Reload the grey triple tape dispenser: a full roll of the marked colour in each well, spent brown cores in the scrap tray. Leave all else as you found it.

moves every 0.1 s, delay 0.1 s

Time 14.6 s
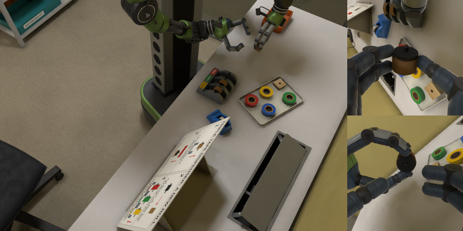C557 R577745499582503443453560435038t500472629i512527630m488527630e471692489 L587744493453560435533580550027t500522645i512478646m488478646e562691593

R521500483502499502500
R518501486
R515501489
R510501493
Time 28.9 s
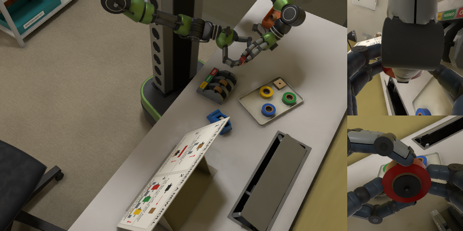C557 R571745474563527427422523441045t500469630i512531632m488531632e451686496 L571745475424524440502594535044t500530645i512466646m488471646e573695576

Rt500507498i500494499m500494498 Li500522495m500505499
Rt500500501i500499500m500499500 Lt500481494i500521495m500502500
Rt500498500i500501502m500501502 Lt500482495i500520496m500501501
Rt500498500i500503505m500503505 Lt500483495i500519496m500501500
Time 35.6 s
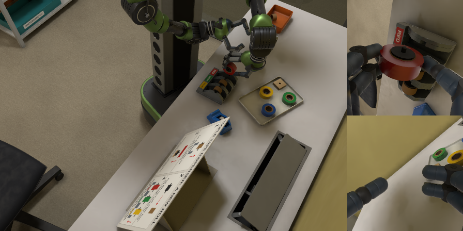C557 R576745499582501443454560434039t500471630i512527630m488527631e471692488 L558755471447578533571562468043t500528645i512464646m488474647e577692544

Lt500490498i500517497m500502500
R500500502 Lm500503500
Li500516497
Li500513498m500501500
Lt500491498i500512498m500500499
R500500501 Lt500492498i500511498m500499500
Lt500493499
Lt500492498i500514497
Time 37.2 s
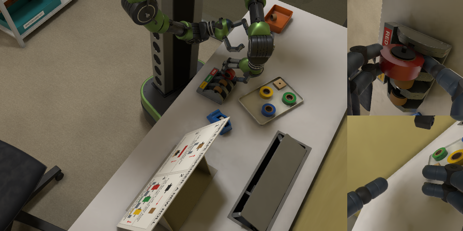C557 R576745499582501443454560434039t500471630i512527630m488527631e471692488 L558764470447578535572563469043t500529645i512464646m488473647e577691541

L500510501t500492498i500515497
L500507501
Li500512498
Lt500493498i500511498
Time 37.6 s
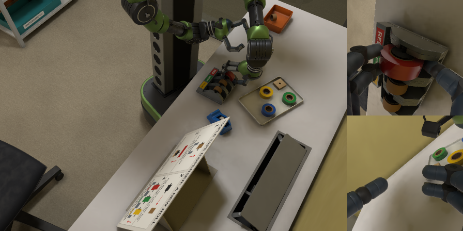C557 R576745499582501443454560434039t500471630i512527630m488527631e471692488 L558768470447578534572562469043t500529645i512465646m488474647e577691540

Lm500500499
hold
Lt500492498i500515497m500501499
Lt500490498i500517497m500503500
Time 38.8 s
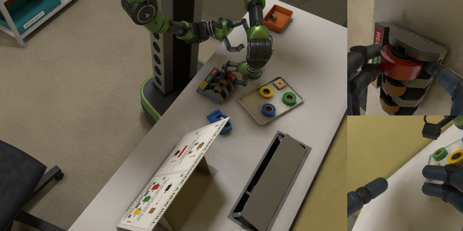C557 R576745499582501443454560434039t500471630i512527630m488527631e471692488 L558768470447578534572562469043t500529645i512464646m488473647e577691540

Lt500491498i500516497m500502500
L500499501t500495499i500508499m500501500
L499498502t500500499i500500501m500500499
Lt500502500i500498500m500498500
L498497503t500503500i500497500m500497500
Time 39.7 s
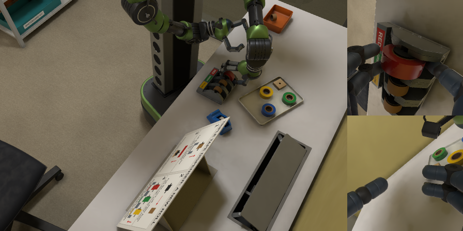C557 R576745499582501443454560434039t500471630i512527630m488527631e471692488 L558767471447578534572562469056t500535645i512459647m488467646e577691541

L511477495i500504500
L511467494
L503464492499501500500t500491500i500507500m500505500
L491466486496505500500t500488500i500510500
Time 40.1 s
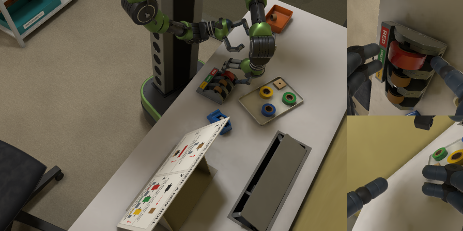C557 R576745499582501443454560434039t500471630i512527630m488527631e471692488 L561760469447578534572562469063t500542645i512462647m488463646e578691541

L480475483494508501500t500489500i500505500
L473488482494510504500t500495500i500505500m500505500
L474497486496508505500t500499500i500501500m500501500
L483501492498506504500t500496499i500505499m500503500
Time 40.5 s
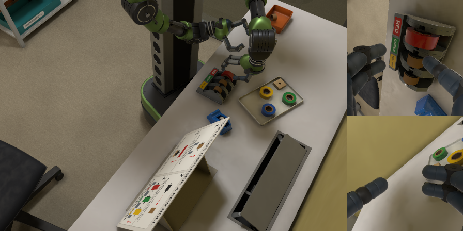C557 R576745499582501443454560434039t500471630i512527630m488527631e471692488 L555753464449579534568562460045t500531646i512469647m488469646e576690537

Lt500499500i500502500
Lt500496499i500503499m500503499
Lt500501500i500500501m500502500
hold
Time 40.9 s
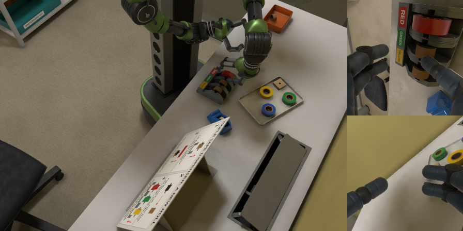C557 R576745499582501443454560434039t500471630i512527630m488527631e471692488 L552754462448578535565563457041t500529645i512471646m488471646e575690536

Lm500500501
L501507499
L504520497i500500499
L505530497
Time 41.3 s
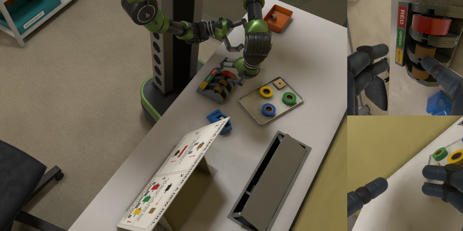C557 R576745499582501443454560434039t500471630i512527630m488527631e471692488 L552755462448578535565563457042t500530645i512471647m488471647e575689536

L504534498
L500530501499500501500
L496524503
L494517505499500500500t500492501i500508501m500509500
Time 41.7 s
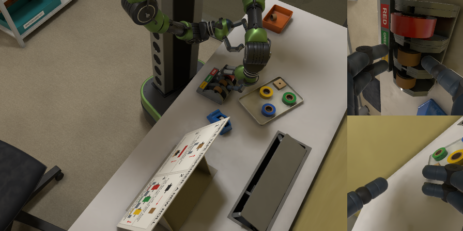C557 R576745499582501443454560434039t500471630i512527630m488527631e471692488 L553764461447577535564563457042t500530645i512471646m488471647e576688533

Lt500489501i500511501m500512500
Lt500488500i500512500m500513500
Lt500497499i500502499m500501499
Lt500495497i500503498m500504498
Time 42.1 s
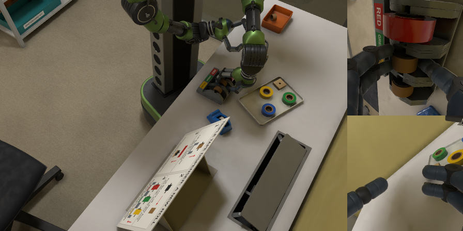C557 R576745499582501443454560434039t500471630i512527630m488527631e471692488 L552768462447578535564563457028t500523646i512478648m488478648e575688533

Lt500490496i500507497m500508497
Lt500487495i500510496m500511496
Lt500488496i500510497
L499500500t500488496i500511497m500511497
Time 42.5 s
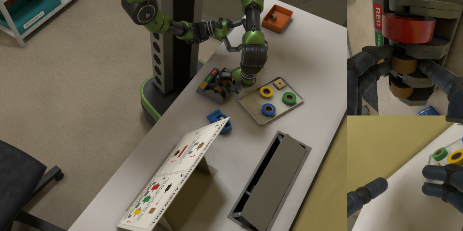C557 R576745499582501443454560434039t500471630i512527630m488527631e471692488 L552768462447578535565563457027t500522645i512478646m488478647e575688533

L498499498i500510497
L497499496
hold
L498497499
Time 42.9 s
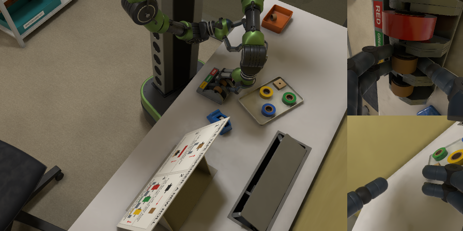C557 R576745499582501443454560434039t500471630i512527630m488527631e471692488 L551768461448578535565563457027t500522645i512478646m488478647e575688532

L500493501
L500486501
L500478501
L500472501
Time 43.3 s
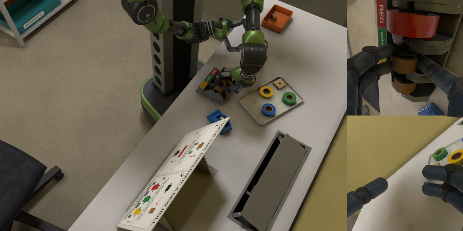C557 R576745499582501443454560434039t500471630i512527630m488527631e471692488 L551765461448578535565563457027t500522645i512478646m488478647e575688533

L500468501
L504468503500495501500
L510470508501487502500
L518474514502476504500
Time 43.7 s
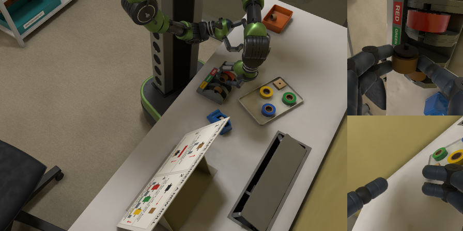C557 R576745499582501443454560434039t500471630i512527630m488527631e471692488 L552755462446578532566563460027t500522645i512478646m488478647e576690536

L524478519502467506500
L530481524502460507500
L533484528501455508500
L536486531501453508500
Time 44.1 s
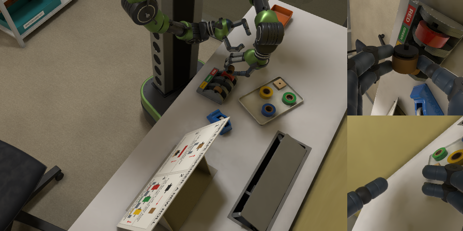C557 R576745499582501443454560434039t500471630i512527630m488527631e471692488 L559750466434574513572567483027t500522645i512478646m488478647e578693546

L538490534500451508500
L540493537499451509500
L542497541498451509500
L543499543497452508500
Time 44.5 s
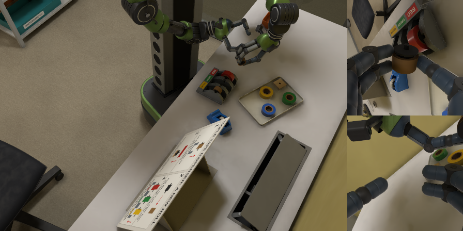C557 R576745499582501443454560434039t500471630i512527630m488527631e471692488 L570746476430568477565574520027t500522645i512478646m488478647e578695566

L541500545497454507500
L536498541498459506500
L528495535498465505500
L518493524499475504500
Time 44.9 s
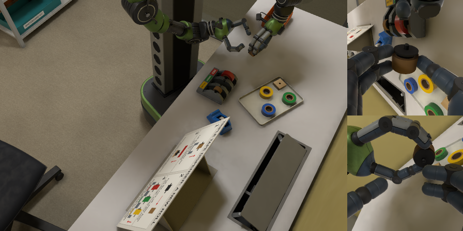C557 R576745499582501443454559434039t500471630i512527630m488527631e471692489 L584746489446561441541579545027t500522645i512478646m488478647e566692589

L510495514
L504497506500493501500
Lm500512496
hold
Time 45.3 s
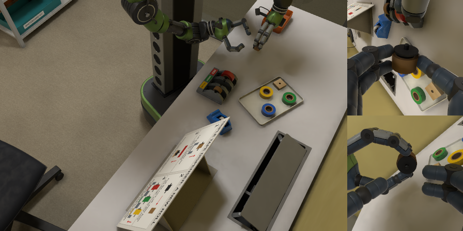C557 R576745499582501443454559434039t500471630i512527630m488527631e471692489 L587744493453560435533580550027t500522645i512478646m488478647e562690593

hold
hold
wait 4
R508500494
R515501488
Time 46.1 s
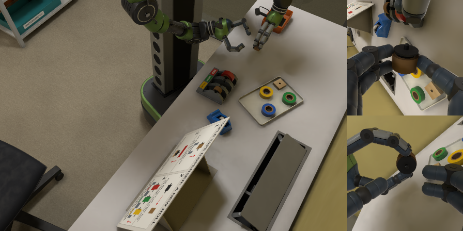C557 R576745499582501443454559434039t500471630i512527630m488527631e471692488 L587744493453560435533580550027t500522645i512478646m488479647e562690593

R519501485
R518501485
R515500488 L500500500
R512500490
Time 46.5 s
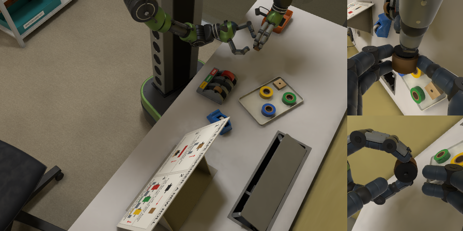C557 R582745495582501443454560434039t500471630i512527630m488527631e472693493 L587744493453560435533580550027t500522645i512478646m488479647e562690593

R508500493
Rt500504500i500496500m500496500
Rt500512500i500488500m500488500
Rt500512500i500488500m500488500
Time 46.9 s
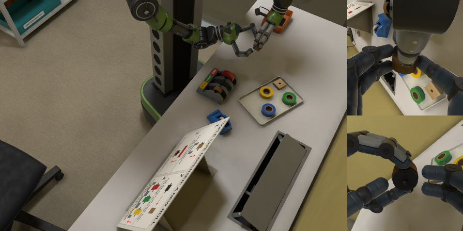C557 R584745493582501443454559434035t500473630i512526630m488525631e473693495 L587745493453560435533580550027t500522645i512478646m488479647e562690593

Rt500512500i500488500m500488500
Rt500502499i500499499m500499499
Rt500502498i500500499m500499499 L499500501
Rt500502497
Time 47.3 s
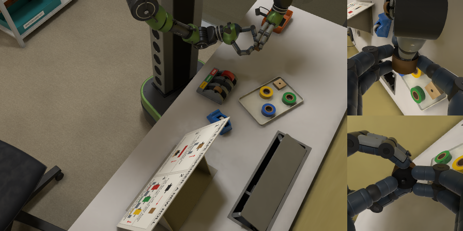C557 R584745493582501443454559434017t500483629i512517630m488516631e473693495 L587745493453560435533580550027t500522645i512478646m488479647e562690593

Rt500505498i500497499m500496499
Ri500496499
Rt500505498m500495498
Rt500506497i500495498
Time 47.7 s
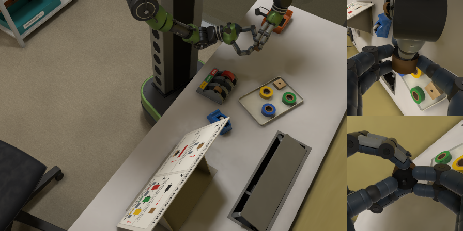C557 R584745493582501443454559434016t500483629i512516631m488516631e473693495 L587745493453560435533580550027t500522645i512478646m488479647e562690593

R499500501
R497500503
R492500507
R486499510
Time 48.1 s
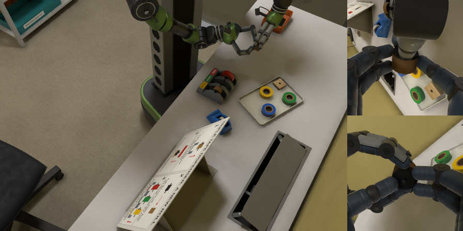C557 R583746493582501443454560434016t500483629i512516630m488516631e473693494 L587745493453560435533580550027t500522645i512478646m488479647e562690593

R481499513
R481500513501500501500 L501500502
R493502504506502505500 L508504509504503497500
R510505491511503511500 L517509519508506494500t500489497
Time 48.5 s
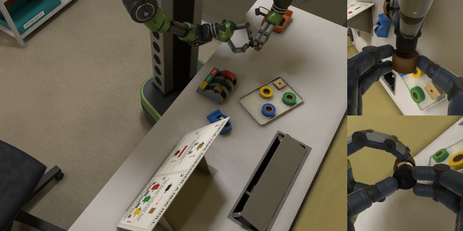C557 R578746497582502443453560435016t500483629i512516630m488516631e471693491 L587745493453560435533580550027t500522645i512478646m488479647e562690593

R528509476518505516500 L526512532514510492500
R540513464523505520500 L532513543519513491500
R547514455528506522500t500505498i500496498m500496500 L535514554524514492500
R550517449532506524500 L535513559527514493500i500504499m500514495
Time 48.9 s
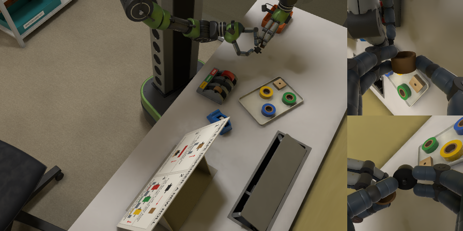C557 R588750489576530443438561451016t500483629i512516631m488516631e468692494 L596749505452574452546567558021t500520645i512487643m488478647e561691588

R550518446534506525500 L535512562528514494500t500489497i500496502m500516495
R545518447534506525500 L535510562527513495500
R535515455529506522500 L530508552522511496500
R523509469520504515500 L523505541517508496500i500500501m500517494
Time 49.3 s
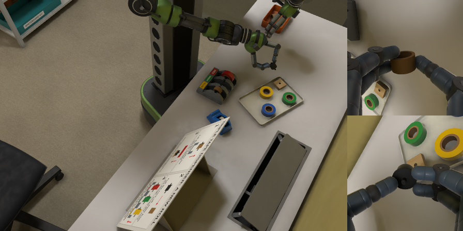C557 R601756475562563453422557473016t500483630i512516631m488516631e474694501 L606752522452585477556550566022t500520645i512485645m488478647e562692584

R512504483512501509500i500497498 L517504531513506497500
R505501493505500504500 L514503527511505497500
L513503525509505498500t500492498i500499500m500515495
L510502520507505498500t500494498i500497500m500514495
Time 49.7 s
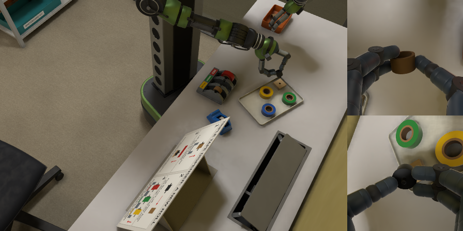C557 R606758469554575462416551482016t500483630i512516631m488516631e481695502 L611754532453588493562539568022t500520645i512485646m488478647e562693582

L506502513
hold
L501500503m500513496
hold
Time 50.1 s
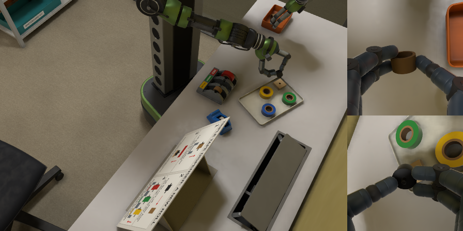C557 R606758469554575462416551482016t500483630i512516631m488516631e482695502 L614755537454589499565535568024t500521645i512483645m488478646e562693581

hold
hold
hold
R499499500
R498499500
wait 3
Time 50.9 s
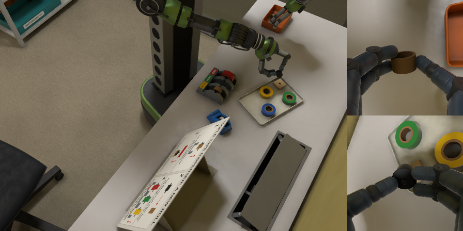C557 R606758469554575461416551482016t500483630i512516631m488516631e481695502 L614755537454589499565534568024t500521645i512482646m488478646e562693581

R501499500501500500500 L500500502501500500500
R509499496507499504500 L504501509503501499500
R519500490514499509500 L509503519505503498500
R525502478521500517500 L515504531508506497500
R527504466525501525500 L519504540511508496500
